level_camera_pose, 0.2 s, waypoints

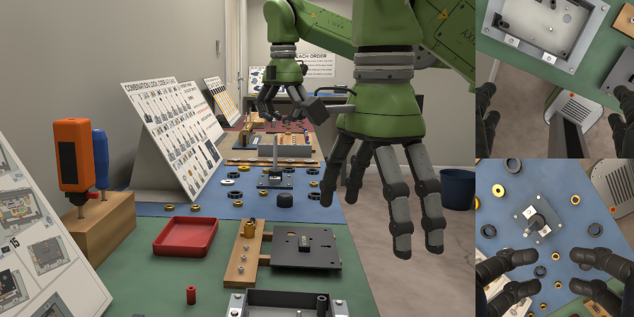R 105 141 973, 0 100 0, 73 0 -68, 30, tips 18 -23 131, 18 23 131, -18 23 131, -18 -23 131. L 151 169 435, 0 100 0, -29 0 96, 126, tips 18 74 147, 18 -74 147, -18 -74 147, -18 74 147. Base. Camera 306, 0 23 97, 100 1 0
R526535493500600500573500432030t500500500i500500500m500500500r500500500 L538542359500600500471500596126t500500500i500500500m500500500r500500500 B500500500

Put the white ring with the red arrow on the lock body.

R526535493500600500572500431030i500501500m500501500r500499500 L538542359500600500472500596126 B585584415
